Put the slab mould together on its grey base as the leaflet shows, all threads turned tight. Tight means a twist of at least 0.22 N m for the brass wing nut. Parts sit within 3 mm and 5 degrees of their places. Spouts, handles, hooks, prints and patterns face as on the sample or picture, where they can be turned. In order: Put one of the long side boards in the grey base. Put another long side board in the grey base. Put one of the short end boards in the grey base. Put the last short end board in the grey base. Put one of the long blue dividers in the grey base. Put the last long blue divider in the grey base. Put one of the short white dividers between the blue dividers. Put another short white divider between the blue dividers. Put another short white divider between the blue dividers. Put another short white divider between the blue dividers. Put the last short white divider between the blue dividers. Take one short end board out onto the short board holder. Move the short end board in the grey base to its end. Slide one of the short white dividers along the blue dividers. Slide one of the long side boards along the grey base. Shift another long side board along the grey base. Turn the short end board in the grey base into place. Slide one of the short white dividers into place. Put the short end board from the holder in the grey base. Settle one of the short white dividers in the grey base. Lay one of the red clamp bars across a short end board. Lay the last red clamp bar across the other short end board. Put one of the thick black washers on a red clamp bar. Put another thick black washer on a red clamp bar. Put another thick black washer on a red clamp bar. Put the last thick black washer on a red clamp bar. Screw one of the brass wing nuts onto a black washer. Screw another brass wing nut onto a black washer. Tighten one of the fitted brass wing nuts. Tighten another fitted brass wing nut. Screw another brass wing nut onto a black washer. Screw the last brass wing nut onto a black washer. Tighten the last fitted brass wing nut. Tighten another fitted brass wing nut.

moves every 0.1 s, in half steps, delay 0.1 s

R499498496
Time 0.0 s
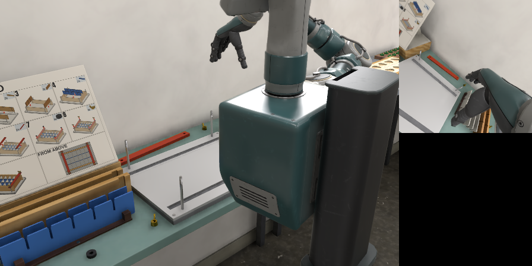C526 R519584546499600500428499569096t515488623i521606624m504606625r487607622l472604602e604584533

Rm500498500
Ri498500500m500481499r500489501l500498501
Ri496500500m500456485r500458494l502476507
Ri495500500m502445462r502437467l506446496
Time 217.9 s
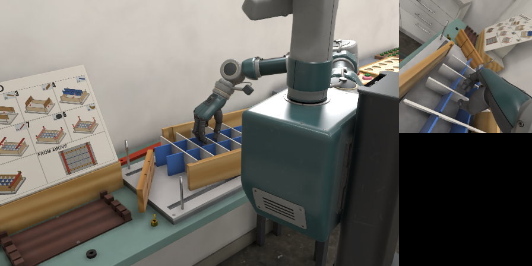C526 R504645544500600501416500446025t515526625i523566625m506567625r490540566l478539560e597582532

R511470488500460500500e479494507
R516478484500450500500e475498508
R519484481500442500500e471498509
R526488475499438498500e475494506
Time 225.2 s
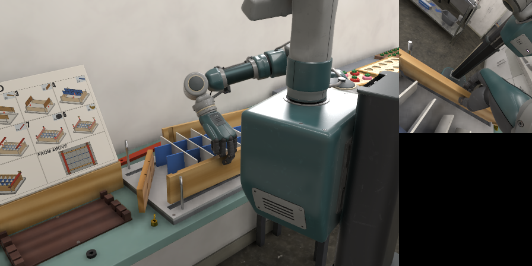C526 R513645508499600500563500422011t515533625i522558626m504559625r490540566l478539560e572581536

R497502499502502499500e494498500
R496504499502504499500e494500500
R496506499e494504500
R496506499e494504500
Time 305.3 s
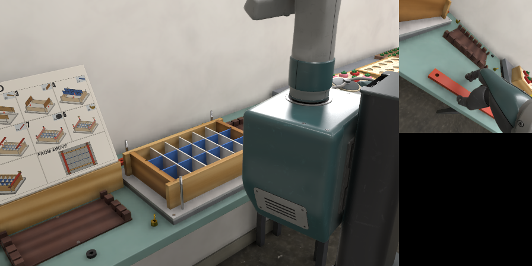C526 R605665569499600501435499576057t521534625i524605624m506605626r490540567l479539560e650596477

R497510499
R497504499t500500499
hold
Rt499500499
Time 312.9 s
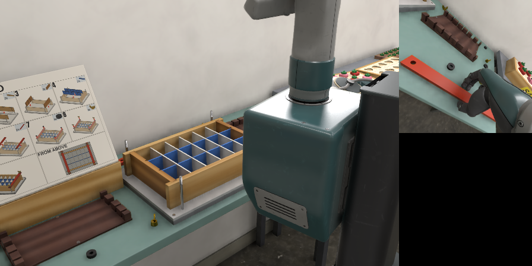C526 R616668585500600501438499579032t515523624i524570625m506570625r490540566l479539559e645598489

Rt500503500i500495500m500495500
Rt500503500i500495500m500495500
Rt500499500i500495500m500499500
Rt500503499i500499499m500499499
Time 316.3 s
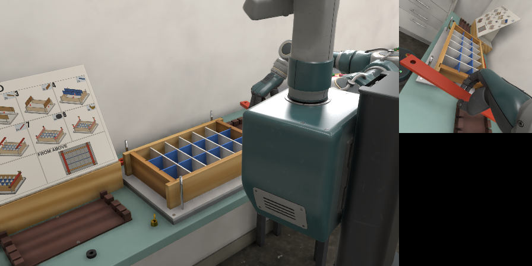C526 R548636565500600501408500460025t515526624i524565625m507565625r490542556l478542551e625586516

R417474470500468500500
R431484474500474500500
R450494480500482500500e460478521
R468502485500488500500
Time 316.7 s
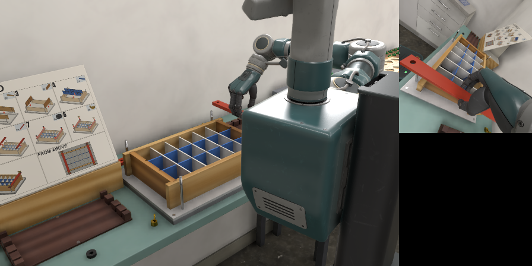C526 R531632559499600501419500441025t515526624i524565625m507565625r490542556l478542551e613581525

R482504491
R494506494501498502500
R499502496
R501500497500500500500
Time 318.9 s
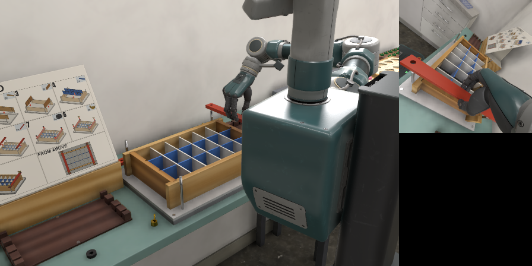C526 R528634558499600501422500438024t515526624i524565625m506565625r490543556l478542551e609579527

R501506497
R502506499
R499508498503500501500
R499508496
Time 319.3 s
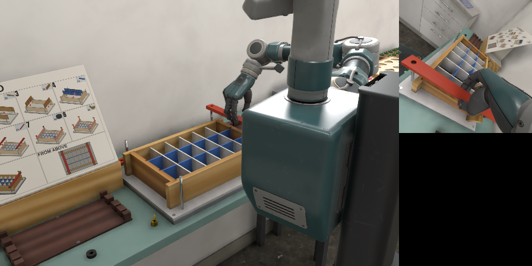C526 R528636559498600501422499438024t515526624i524565625m506565625r490543556l478542551e609579527

R501506496
R499506498
R499508498
R501506497
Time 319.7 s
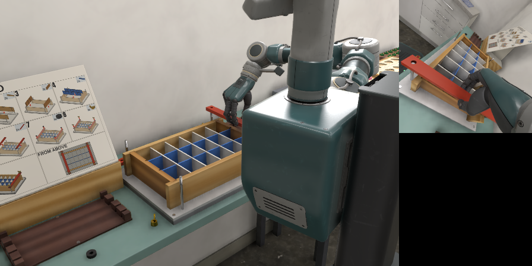C526 R528638559498600502422499438024t515526624i524565625m506565625r490543556l478542551e609580527

R503506497
R503506495
R501504496
R499502498
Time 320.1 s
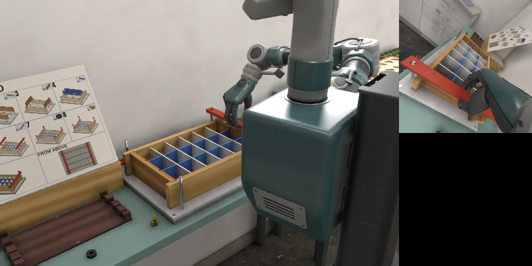C526 R528639559498600502422499438024t515526624i524565625m506565625r490543556l478542551e610580527

hold
hold
hold
R499502496497500499500
R499504496
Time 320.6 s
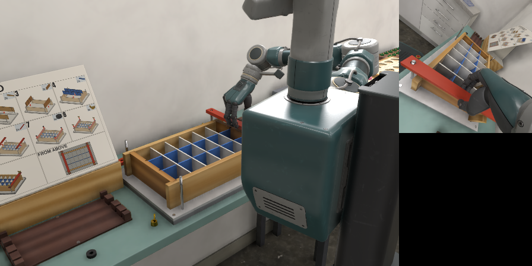C526 R528640559498600501422499438024t515526624i524565625m506565625r490543556l478542551e609580527

R499510496499500496500
R499512496499500496500
R499512498
R501508497
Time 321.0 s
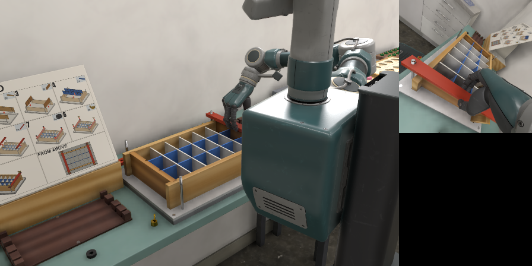C526 R528642559500600500422500438024t515526624i524565625m506565625r490543556l478542551e608580528

R501504497
R501502496
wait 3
Rt500504499i500498499m500498499
Rt500499500i500499500m500499500
Ri500501500m500501500
Rt500499500i500502500m500502500
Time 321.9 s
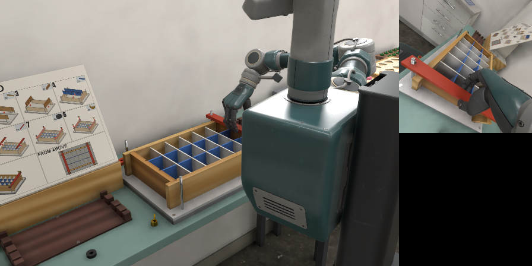C526 R528644559500600500422500438026t515524624i524565625m506565625r490543556l478542551e607580528

Rt500498500i500503500m500503500
R499498498t500497500i500503500m500503500
Rt500496500i500505500m500505500r500499501l500500501
Rt500498500r500498503l500499504
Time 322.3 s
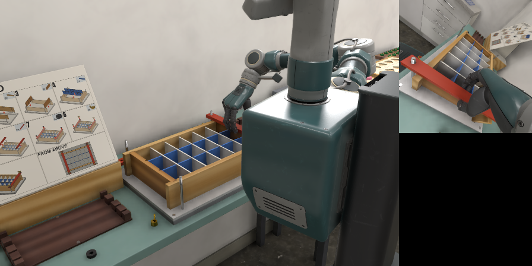C526 R528644559500600500422500438032t515522624i524569625m506568625r490543556l478542551e607580528

Ri500503500m500503500r500497504l500499503
Rr500499506l501498505
Rr500499504l501500503
Rm500501500l500501503
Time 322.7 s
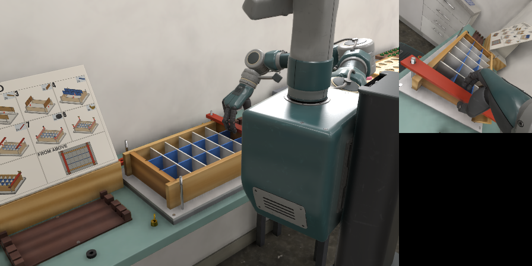C526 R528644559500600500422500438037t515521624i524572625m506572625r490540562l478540556e607580528

R501494496r500500502l500500502
R501492496r500500502
R497486497500502500500r500500502
R491476499500504500500r500500502l501500501
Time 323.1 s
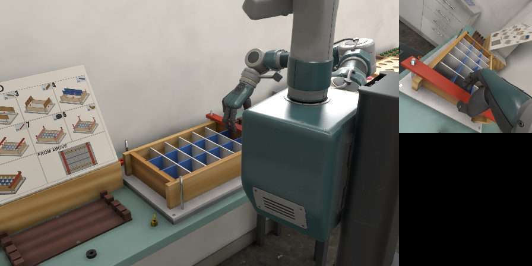C526 R528643559500600500422500438037t515521624i524572625m506573625r490540564l478540558e608580528

R479468500500510500500l501500501
R463468503500520500500
R443476505500530500500l500499501e476484510
R425488507502538499500e468482512
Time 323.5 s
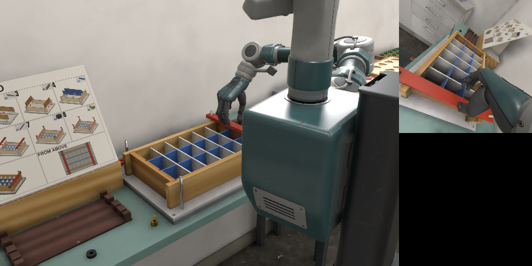C526 R522637560500600499415500447037t515521624i524572625m506573625r490540566l479540559e606579528

R411498509502546499500e459484515
R405506511502550499500e449486518
R404508516503552501500e444478516
R403508518503554501500e434480517
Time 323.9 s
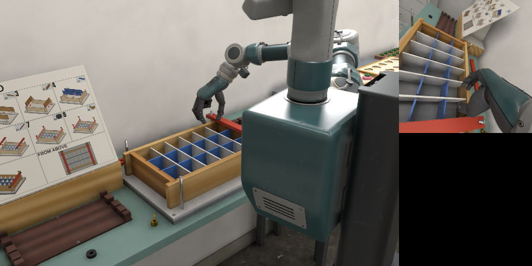C526 R502637562501600499402501479037t515521624i524572625m506573625r490540566l479539560e597575532

R404510522503556501500e428490517
R404514522501556502500e420488513
R407520523503556501500e415496510
R411528524503556501500e408506508
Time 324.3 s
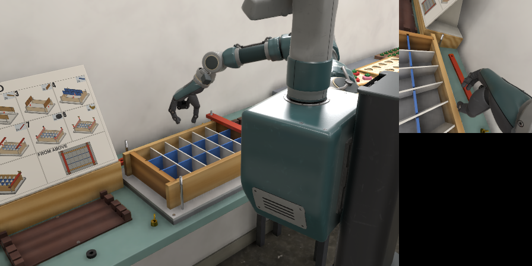C526 R481639568500600499402500520037t515521624i524572625m506573625r490540566l479539560e581571535

R415540523503556501500e406510502
R419548523503554501500e401526500
R429554522502550499500
R443560518502542499500
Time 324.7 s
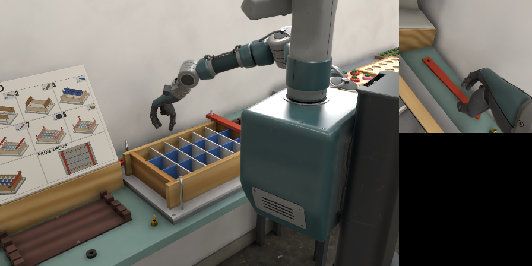C526 R463648573500600499418500557037t515521624i524572625m506573625r490540566l479539560e561573535

R458554513503530501500
R475546508503520501500
R489534504502512499500
R497522499
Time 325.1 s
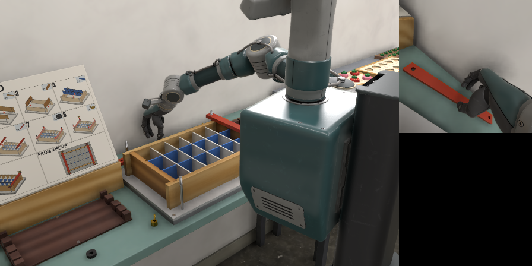C526 R455659576499600500431500572037t515521624i524572625m506573625r490540566l479539560e546579533

R501510496
R501502496
hold
hold
R501502496
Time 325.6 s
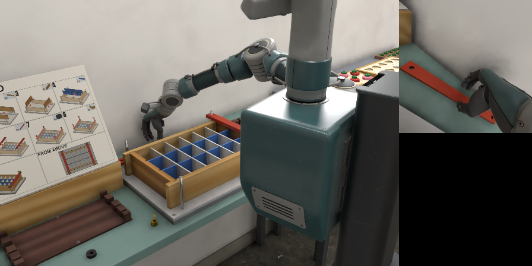C526 R455662576500600500432500573037t515521624i524572625m506573625r490540566l479539560e544581532

R500506494
R500510494501500502500
R502514493
R503518495
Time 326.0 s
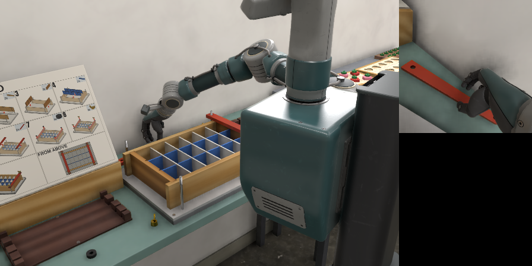C526 R454663576499600500432499573037t515521624i524572625m506573625r490540566l479539560e544581532

R501518497
R499514496
R501506496
R501502497
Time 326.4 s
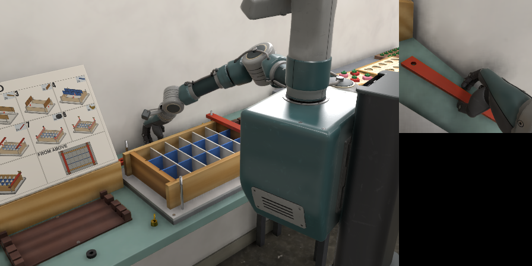C526 R454667576499600500432499573037t515521624i524572625m506573625r490540566l479539560e543584532

hold
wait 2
Rt500504500i500495500m500496500
hold
Rt500504500m500496500
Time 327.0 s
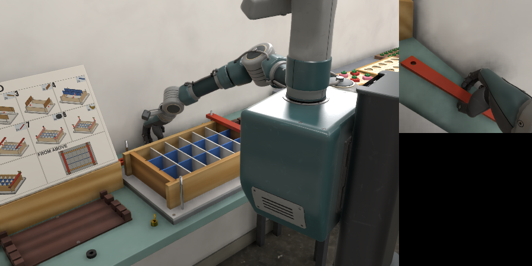C526 R455667576499600500432499573036t515521624i524571625m506572625r490540566l479539560e543584532

Rt500504500i500495500m500496500
Rm500496500
Rt500504500i500495500m500496500
Rt500499500i499500500m500496500
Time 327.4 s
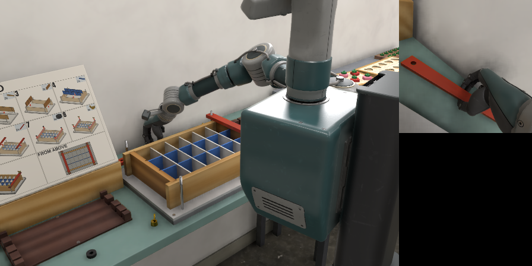C526 R455667576499600500432499573027t515525624i524566625m506567625r490540566l479539560e543584532

Rm500496500
Rt500505499i499497499m500499499l500500499
Rt501511498i500495499m500499499r500500497l500500498
Rt501512498i500495499m500498499l501500497
Rt501510498r500500497l501501497
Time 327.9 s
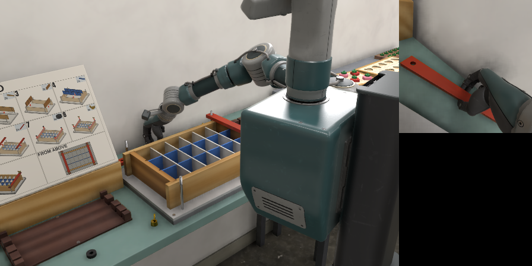C526 R455667576499600500432499573025t515525624i524564625m506565625r490540564l478539558e543584532

Ri499495499r500500497
Rr500500497l501501498
Rr500500497l500500498
hold
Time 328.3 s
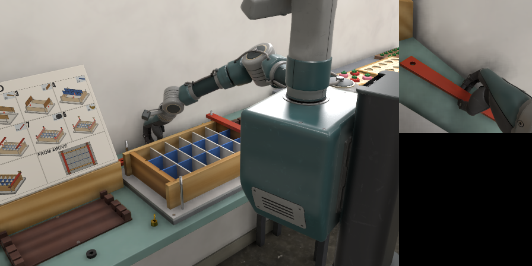C526 R455667576499600500432499573024t515526624i524564626m506565625r490540560l479540555e543584532

Rr500501497l500500498
hold
Rl500501498
R501496497r499501498l500501498
R501494497
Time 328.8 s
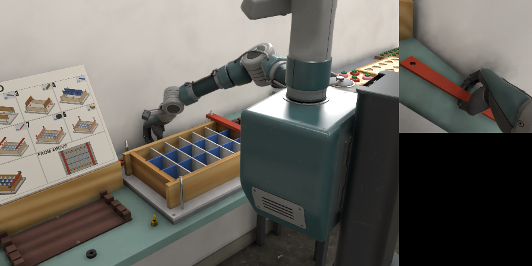C526 R455667576499600500432499573024t515526624i524564626m506565625r490541558l479540552e543584532

R501484496
R501466496t501508498i499494498m500496498r500502499l500501499
R501446496
R501426496
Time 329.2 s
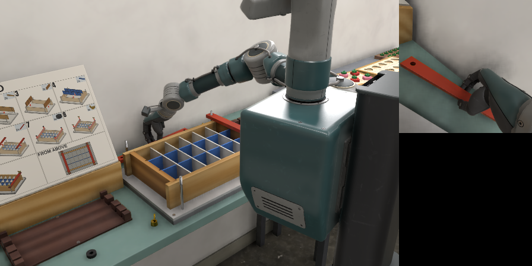C526 R455663576499600500432499573024t515526624i524564625m506565625r490542556l478542551e544582533

R501412496500498500500
R500402494e515456500
R501404483499492498500e518458498
R502416468500482500500e523464501
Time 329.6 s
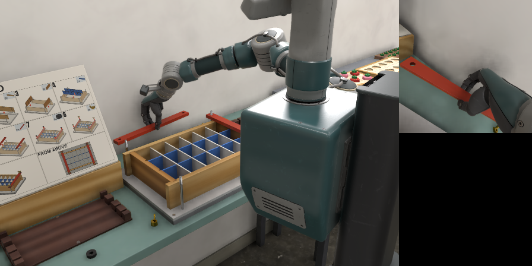C526 R455644575499600500431499572024t515525624i524564625m506564625r490543556l478542551e549574533

R502438447500470500500
R504456425500458500500
R505472410499448498500
R504486398499442498500
